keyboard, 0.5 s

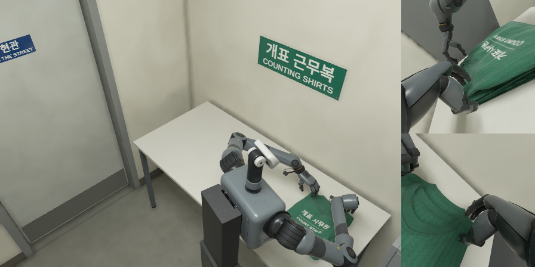R 747 1580 1114, -6 100 -6, 66 8 75, 47, tips 16 15 124, 26 78 125, 6 79 125, -15 78 121. L 579 1581 1265, 14 98 -12, -72 19 67, 53, tips 16 -12 123, 27 -81 124, 6 -81 125, -16 -82 121. Base. Camera 1668, -2 65 76, 100 4 0

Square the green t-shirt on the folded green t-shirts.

R> a43 r5 s30 i2 l1 z2 index 0 1 0 middle 0 1 0 L> a37 r4 s38 i2 j2 z12 thumb 1 3 0 index 1 -5 0 middle 0 -4 0 ring 0 -4 0
